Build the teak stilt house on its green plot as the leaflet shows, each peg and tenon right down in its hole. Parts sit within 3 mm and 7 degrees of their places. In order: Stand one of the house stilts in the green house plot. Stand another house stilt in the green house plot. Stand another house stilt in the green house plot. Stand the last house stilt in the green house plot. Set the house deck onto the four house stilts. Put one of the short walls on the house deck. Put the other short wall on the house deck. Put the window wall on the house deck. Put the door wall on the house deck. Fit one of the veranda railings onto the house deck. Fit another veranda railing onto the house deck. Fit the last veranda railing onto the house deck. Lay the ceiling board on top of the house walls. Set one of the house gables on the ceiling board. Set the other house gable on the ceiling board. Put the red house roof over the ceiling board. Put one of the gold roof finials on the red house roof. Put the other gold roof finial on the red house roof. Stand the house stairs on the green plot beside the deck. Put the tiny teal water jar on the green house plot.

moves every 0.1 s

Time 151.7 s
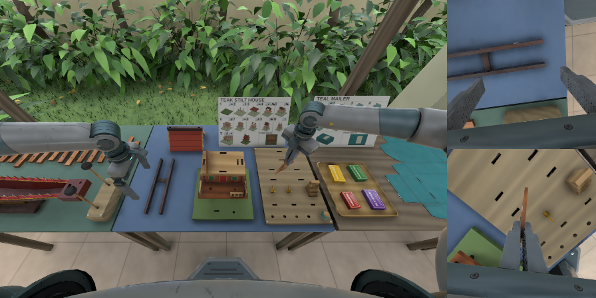C551 R569652353500600500558500418005e636563305 L416652328500600500499500400128e347554289 E500550

R455474498500477500500
R455475497500477500500
R455475498500477500500
R456475497500477500500
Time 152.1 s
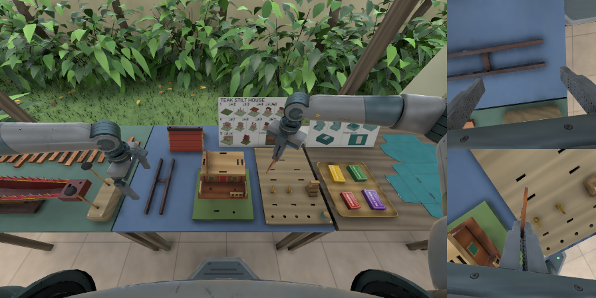C551 R554644353500600500578500437005e628559313 L416652328500600500499500400128e347554289 E500550

R456474497500477500500
R456474497500477500500
R455475497500476501500e466486524
R455476498500476501500
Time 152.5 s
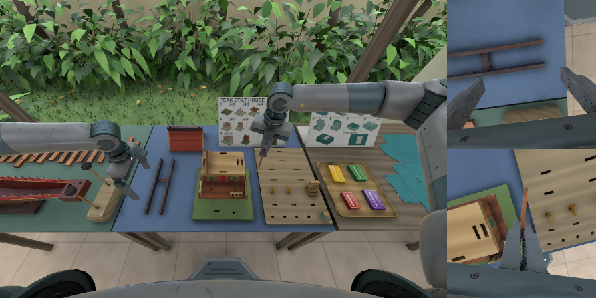C551 R541637352500600500591500458005e617554321 L416652328500600500499500400128e347554289 E500550

R454478497500477501500
R454482497500477500500
R456489497500479500500
R461498498500482500500
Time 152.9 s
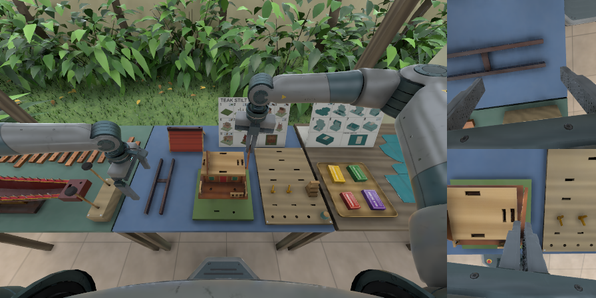C551 R525630352500600500599500484005e604551329 L416652328500600500499500400128e347554289 E500550

R471508498500487500500
R482514498
R492512498
hold
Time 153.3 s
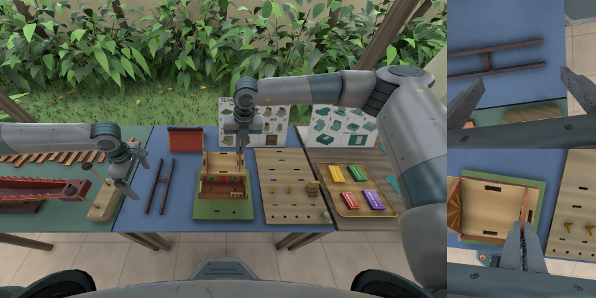C551 R515634352500600500600500498005e597554332 L416652328500600500499500400128e348554288 E500550

R500502499
R501500499
hold
hold
hold
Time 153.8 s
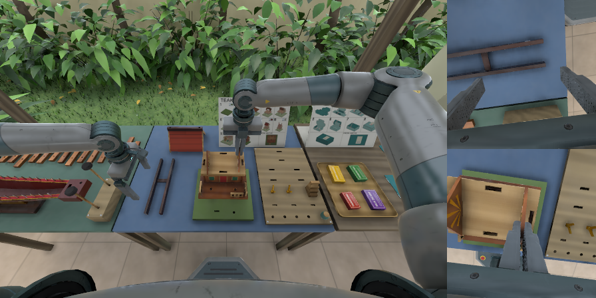C551 R515634352500600500600500498005e597554332 L416652328500600500499500400128e347554288 E500550

hold
R502499498
hold
hold
R502499499
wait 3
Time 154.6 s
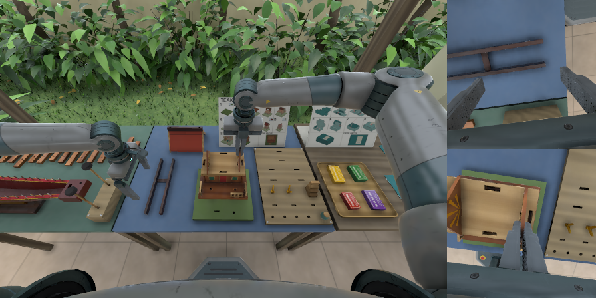C551 R516634352500600500600500498005e597554332 L416652328500600500499500400128e347554288 E500550

R501503499500499500500
R501506499
R501509499
R501510499
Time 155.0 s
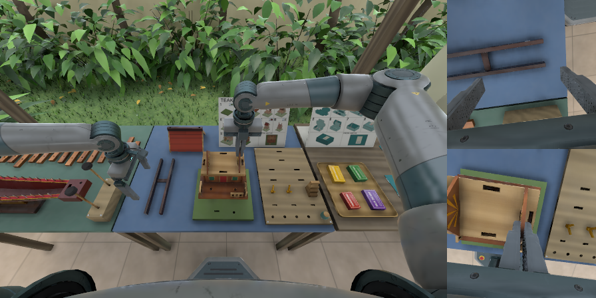C551 R516636352500600500600500499005e597555332 L416652328500600500499500400128e347554288 E500550

R501511499
R501510499
R501507499
hold
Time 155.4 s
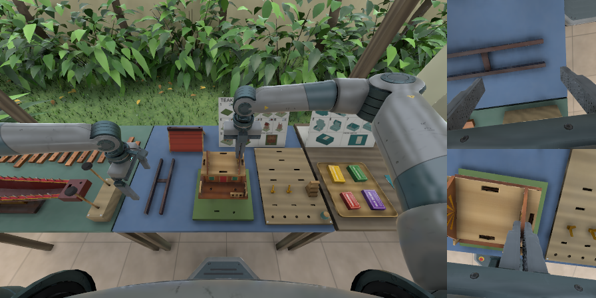C551 R515640352500600500600500499005e597557332 L416652328500600500499500400128e347554288 E500550

R501501499
hold
hold
R501501499500500501521 L505499512
R501499499 L509499525
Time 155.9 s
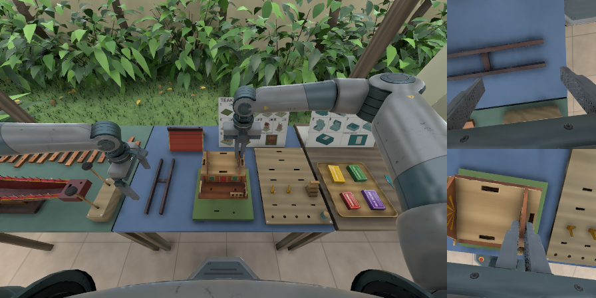C551 R515640352500600500600500499010e597558332 L416652329500600500499500400128e348554289 E500550

R501487499 L515499542
R502472499 L519499552500500500495
R503458499e502471499 L521499559
R506453497e506469497 L521498561500500500477e536500544
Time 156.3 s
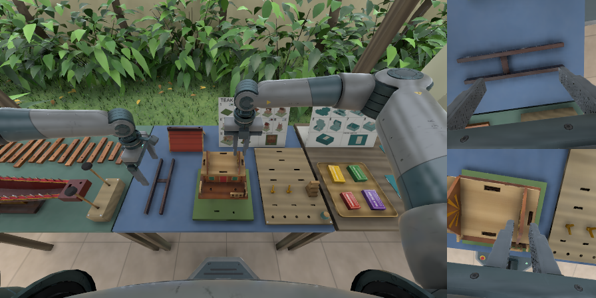C551 R516635352500600500600500499026e598553331 L421653343500600499499499400123e356554300 E500550

R513461494 L521498561e538499541
R523476490 L521497562501500500478e541499541
R536501487 L522499561
R545521484500500500503 L522499561502500500478
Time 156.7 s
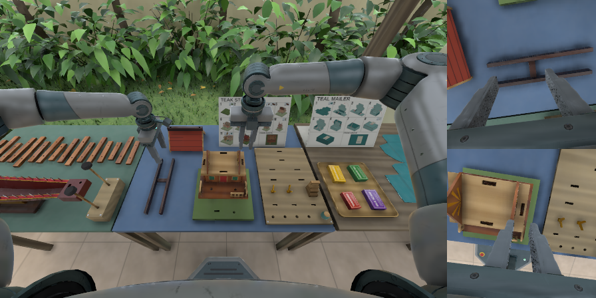C551 R520623350499600500600501499026e605546328 L428652364500600499499499400079e370553314 E500550

R550536483 L522499561
R550544483 L521500562501500500485
R548547483 L520501562e555510533
R546549483500500499503 L520504560e559515532
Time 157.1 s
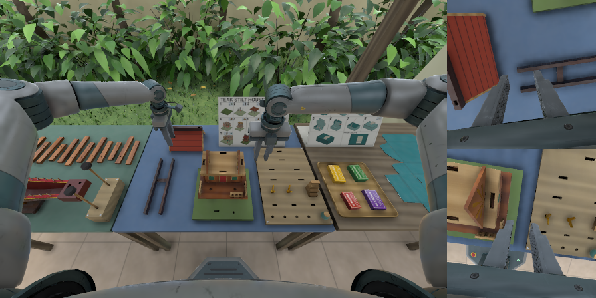C551 R536634345499600501600501499029e619554320 L434652385501600499499499400042e385557325 E500550

R544550484 L519508558e562516528
R542553484 L517513552e562525524
R538555487 L512516539502500501500e553523518
R533559487 L507517524
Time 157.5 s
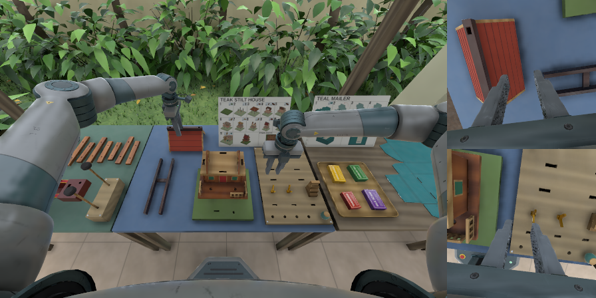C551 R551652339500600500600500499032e629564311 L441655405501600499499499400042e404563333 E500550

R526560490500499500500 L502513511
R518558492500499500503
R511549494
R505536497 L499500499
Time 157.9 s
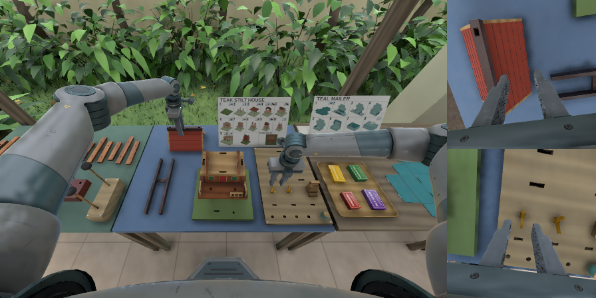C551 R560675336500600500600500500035e632574306 L442659409500600500499500400042e409566334 E500550

R502521498
hold
hold
hold
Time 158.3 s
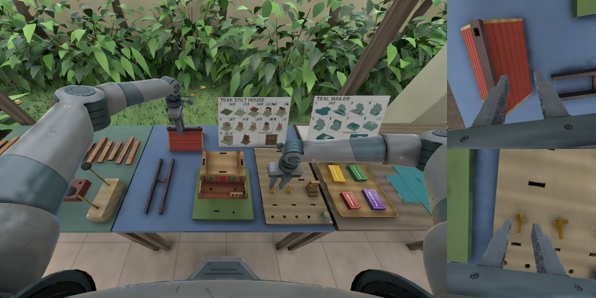C551 R561680336500600500600500500035e632577305 L442660409500600500499500400042e409566334 E500550

hold
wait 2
R498499500 L499498498
hold
hold
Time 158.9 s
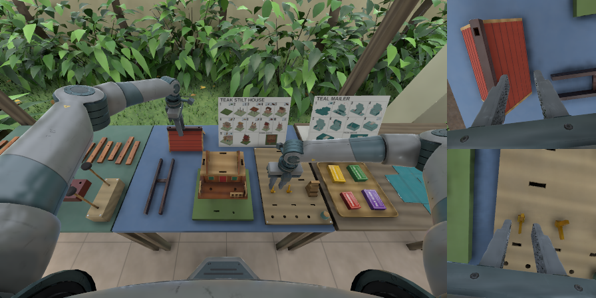C551 R560680336500600500600500500035e631578306 L442659409500600500499500400042e408566334 E500550

hold
hold
B503500500
B512500500
L499500499 B524500500
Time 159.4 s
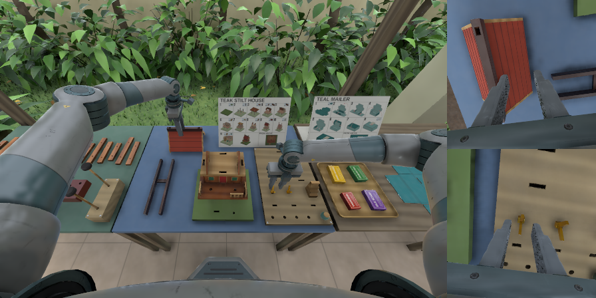C551 R560680337500600500600500500035e631578307 L442659410500600501499501400042e408566336 E500550

B532500500
R499501503 B532500500
Re498497503 B525500500
B513500500
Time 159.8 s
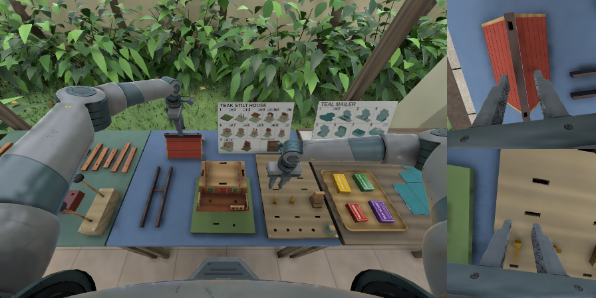C552 R560681335500600499600500500035e631577304 L442661408500600499499499400042e409566332 E500550

hold
hold
hold
hold
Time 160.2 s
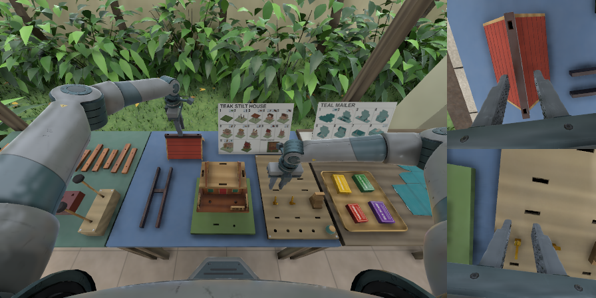C551 R560680337500600501600500500035e631577308 L442658409500600501499501400042e408566335 E500550

hold
hold
hold
hold
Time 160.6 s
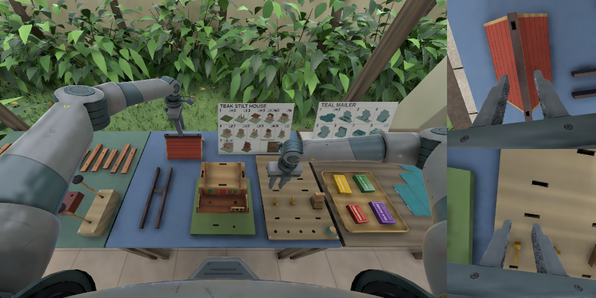C551 R560680336500600500600500500035e631576306 L442660409500600500499500400042e408566333 E500550

hold
hold
hold
hold
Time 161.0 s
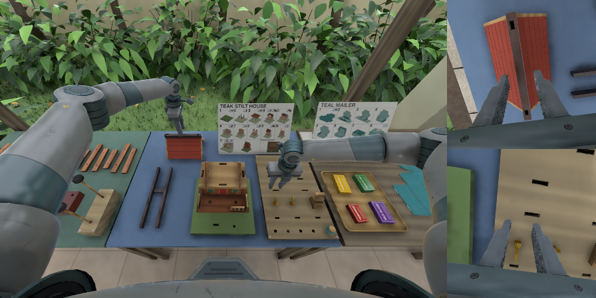C551 R560680336500600500600500500035e631577307 L442659409500600500499500400042e408566334 E500550

L500506499
L500513499
L500521499
L501524499
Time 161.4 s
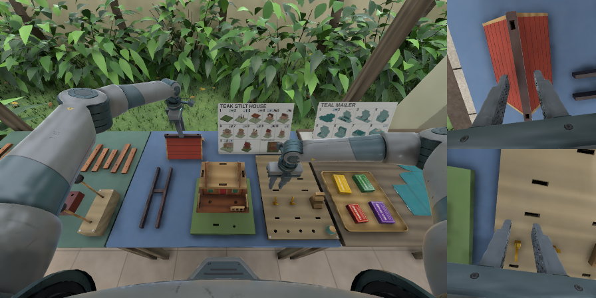C551 R560680336500600500600500500035e631577306 L442662409500600500499500400042e410569334 E500550

L501523499
L501518499
L500511499
hold
